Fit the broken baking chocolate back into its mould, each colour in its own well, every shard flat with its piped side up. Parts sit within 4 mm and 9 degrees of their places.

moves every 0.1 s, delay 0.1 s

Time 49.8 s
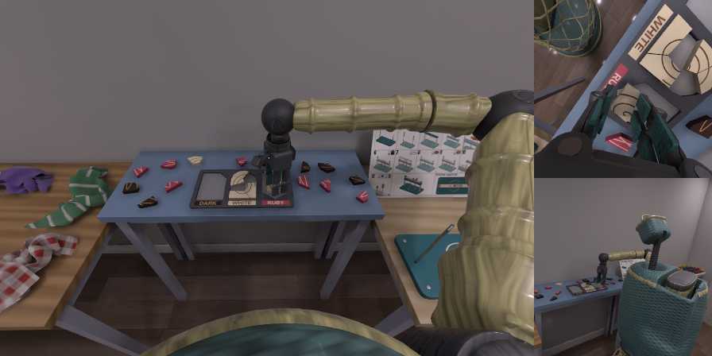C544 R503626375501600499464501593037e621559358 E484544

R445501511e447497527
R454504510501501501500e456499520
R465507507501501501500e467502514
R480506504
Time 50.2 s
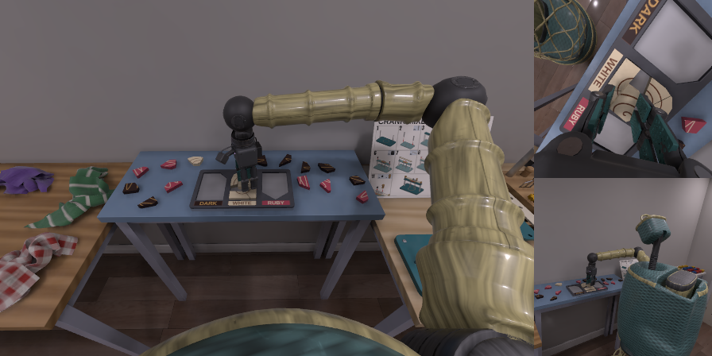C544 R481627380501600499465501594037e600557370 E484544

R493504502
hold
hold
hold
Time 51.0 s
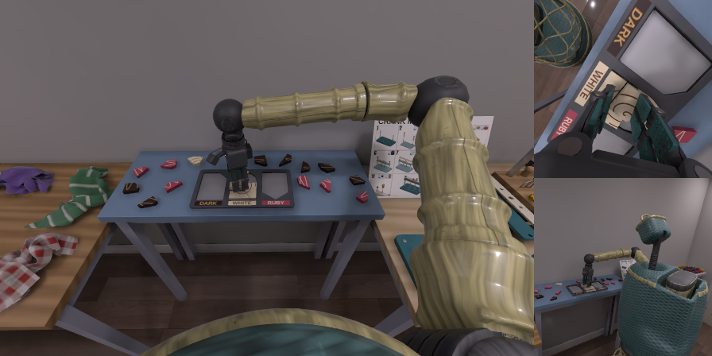C544 R475629381500600500466500594037e594558372 E484544

R499503499
R499503500
R500504500
R500504500
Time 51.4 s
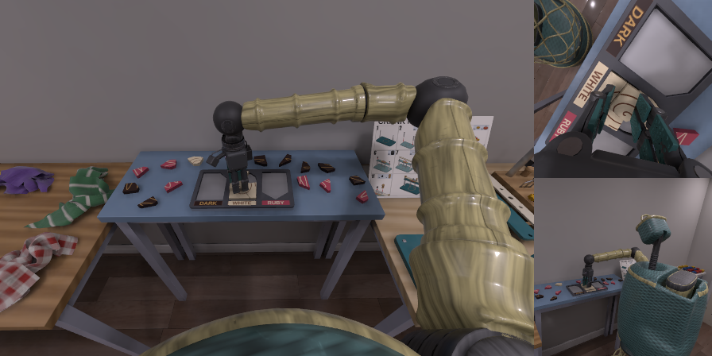C544 R475630381501600500466500594037e594558372 E484544

R500504500
hold
R500502499
hold
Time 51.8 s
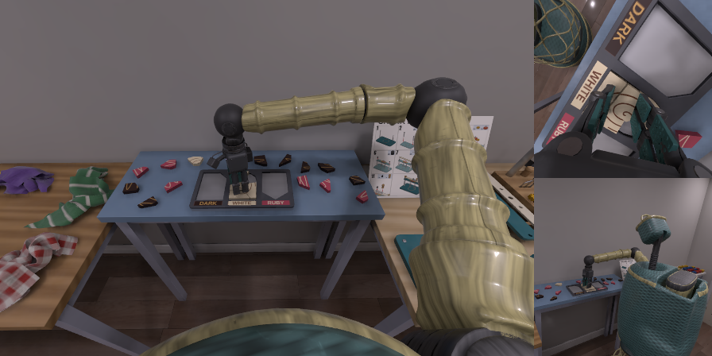C544 R475632381500600500466500594037e594559372 E484544

hold
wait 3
R499499500500500500510
R499499500500500500506
hold
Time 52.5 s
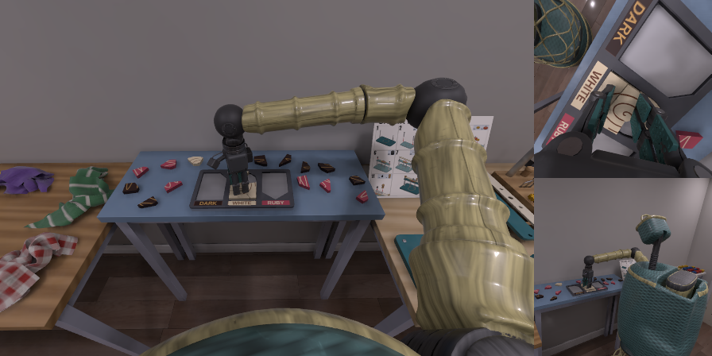C544 R475632381500600500466500594038e594559372 E484544

R500500500
hold
hold
R500494499
R499488500500500500512
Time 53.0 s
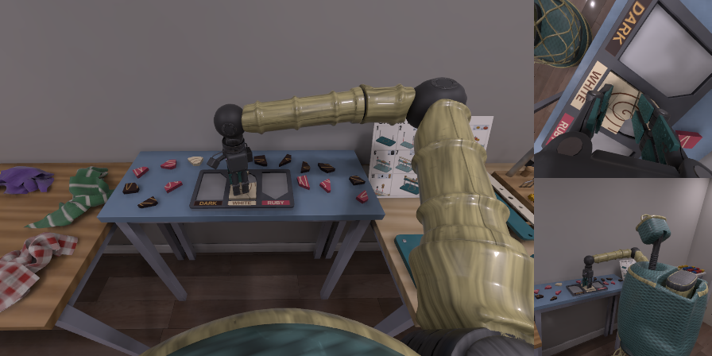C544 R475632381500600500466500594044e594559372 E484544

R495487504500501500500e496497501
R489490509500503500500
R476495520500506500500
R463498531500509500500e463498511
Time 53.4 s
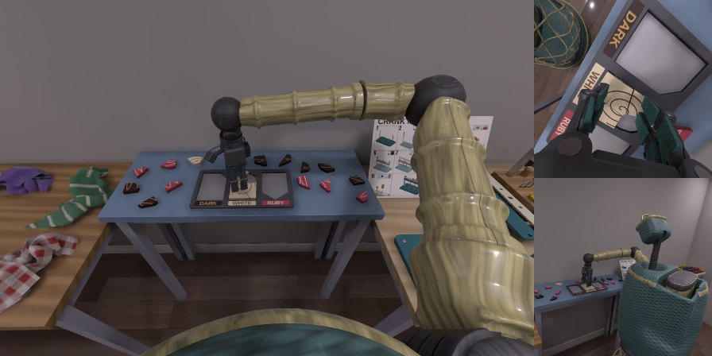C544 R473627383500600500468500595056e592557373 E484544

R454499537500510500500e453503513
R453500539500511500500e451502511
R453500539501511500500e449502509
R453500539501511500500e448503507
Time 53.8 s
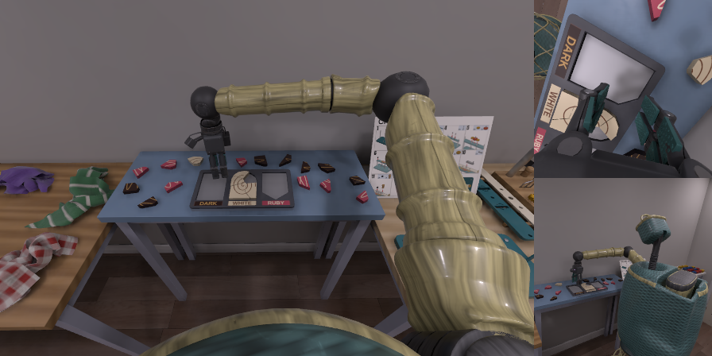C544 R455627398501600499482502598056e573557377 E484544

R452501539501511501500e447504505
R453502539502511501500e446506503
R460506533502510501500e453508501
R469510525501508501500e462509500
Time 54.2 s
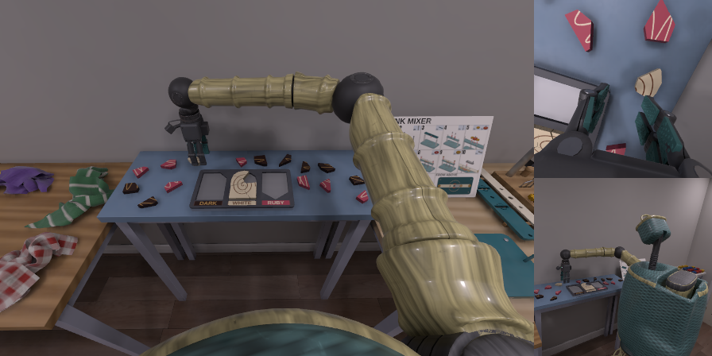C544 R435627415501600499498501600056e549559380 E484544

R483510515
R493506506
hold
R500500500501501500500
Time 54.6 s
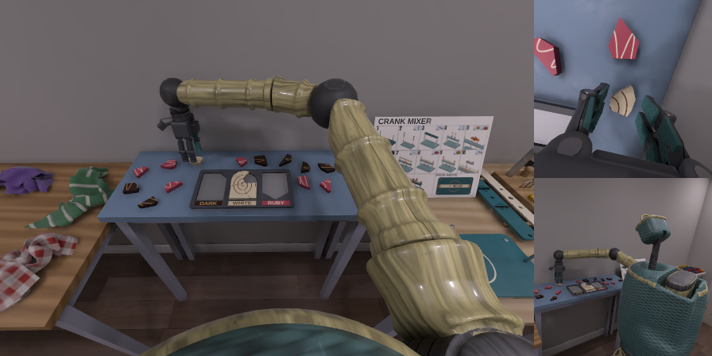C544 R427631422500600499506501600056e539562380 E484544

hold
hold
R501504499
R501508499
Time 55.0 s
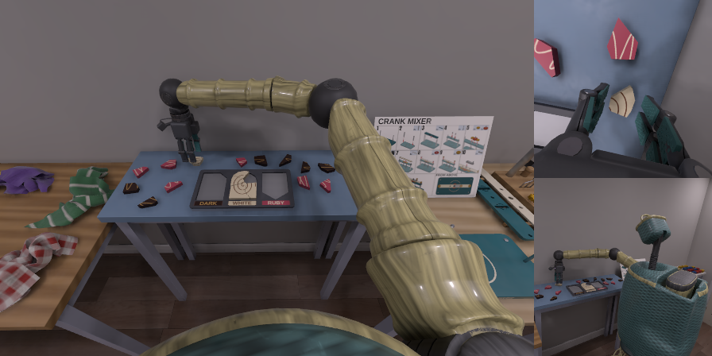C544 R426631422500600500506500600056e538562380 E484544

R500510500
R499510500
R500508500
R500505500
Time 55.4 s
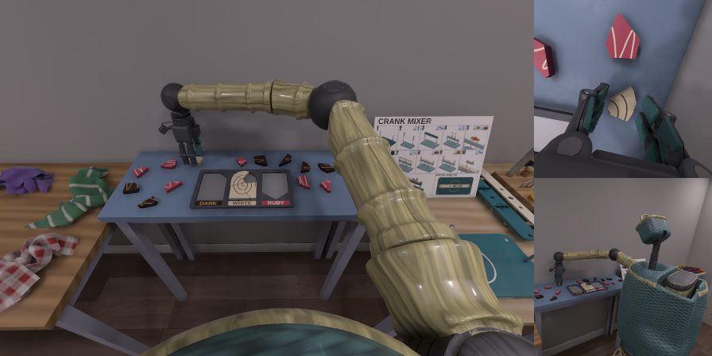C544 R427635422500600500506500600056e538563380 E484544

hold
hold
R500499499500500500495
Re502503500
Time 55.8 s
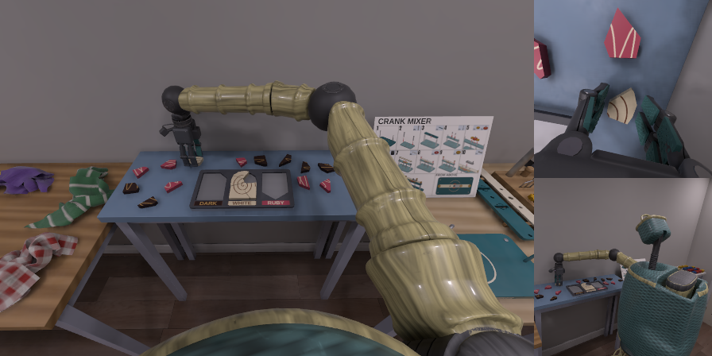C544 R427636422500600500506500600056e538564380 E484544

R500500500
hold
hold
R500500499500500500487
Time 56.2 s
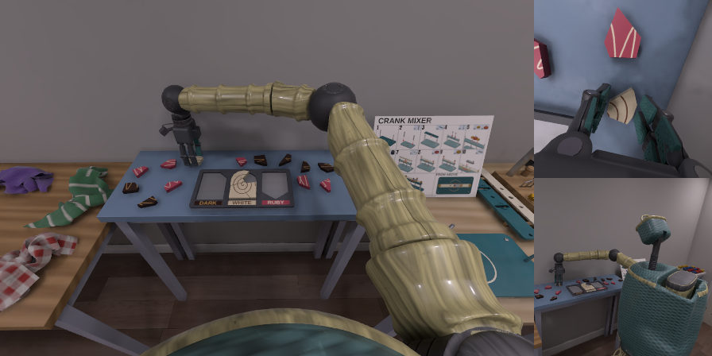C544 R427636422500600500506500600051e538564380 E484544

R500500500
hold
hold
hold
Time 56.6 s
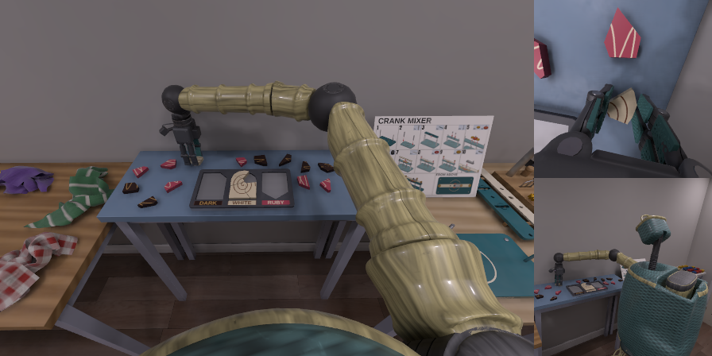C544 R427636422500600500506500600042e538564380 E484544

hold
R500487499
R501474499e502488499
R505472497500503500500
R512482493500508500500
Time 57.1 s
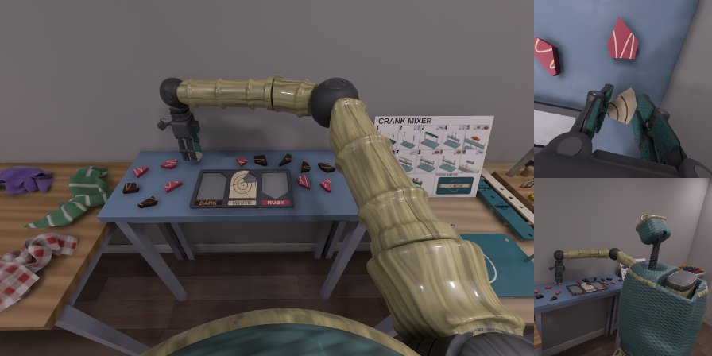C544 R427629422500600500507500600042e539562380 E484544

R528490487500517500500
R543496480500526500500e547491500
R552498475499532500500e557495498
R554499473499534500500e557494495
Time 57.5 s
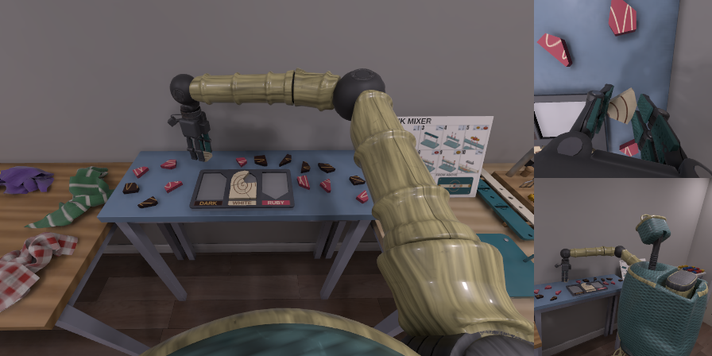C544 R441626415500600501536499593042e552557379 E484544

R554501473499535500500e558491491
R555501473499535500500e558491488
R556500473498534500500e556494486
R554502474498534499500e552497485
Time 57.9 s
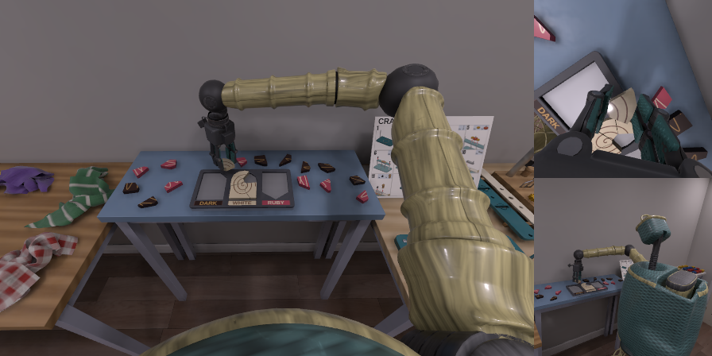C544 R464626403499600501578500563042e578553376 E484544

R545504478499529499500e543499486
R534507482499522499500
R520507489499513500500
R507504496499505500500
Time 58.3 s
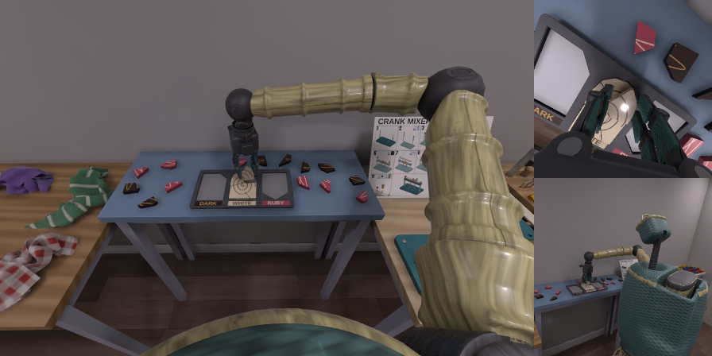C544 R482628395500600500596500529042e597553370 E484544

R501502500
R499501500500500499500
hold
R500499500
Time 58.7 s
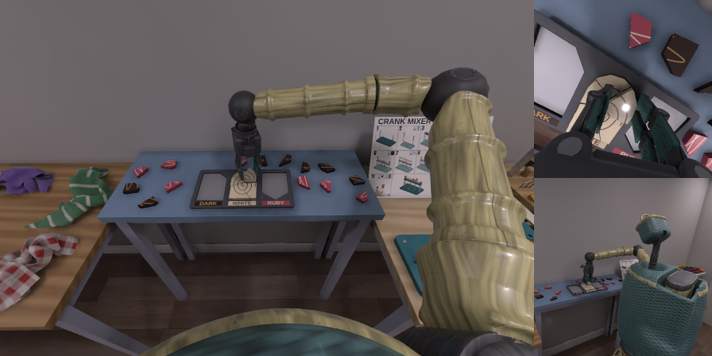C544 R483629394500600500596500527042e599553369 E484544

hold
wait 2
R499501499
R499503499
R500504500
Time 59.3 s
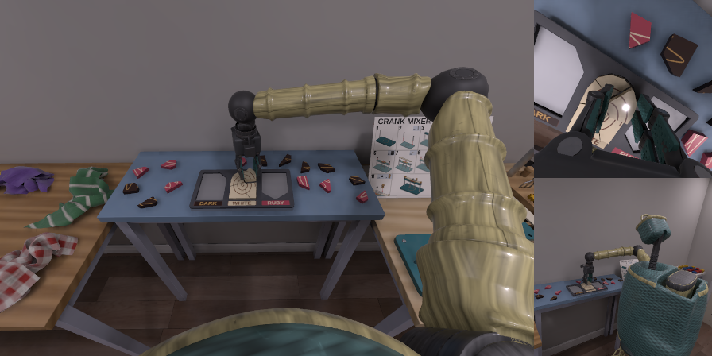C544 R483629394500600500596500527042e599553369 E484544

R500504500
R500503500
R500503500
R499504500
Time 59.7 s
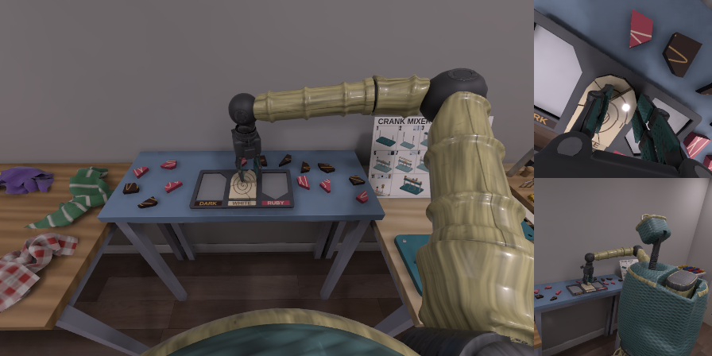C544 R483631394500600500596500527042e599553369 E484544

R499503499
R500502499
R500500500
hold
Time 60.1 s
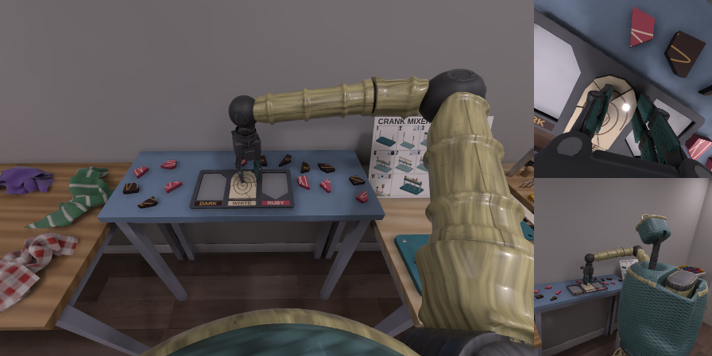C544 R483632394500600500596500527042e599554369 E484544

hold
hold
R500500499500500500510
R500500499500500500506
hold
